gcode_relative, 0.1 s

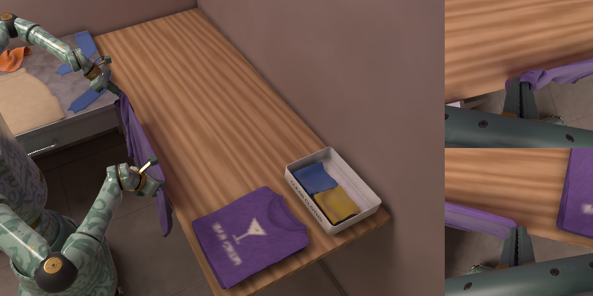R 517 -265 994, 53 23 -81, 41 -91 1, 2. L 528 234 1010, 52 -25 -82, -44 -90 0, 2. Base. Camera 421 -982 1984, 27 58 -77, 89 -46 -3

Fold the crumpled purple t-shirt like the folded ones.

T1 G91 G1 X0.0 Y0.0 Z0.0 A0.0 B0.0 C0.0 S1.9
T2 G91 G1 X0.0 Y0.0 Z0.0 A0.0 B0.0 C0.0 S0.0
M100 (base) 12.5 -1.0 -0.1
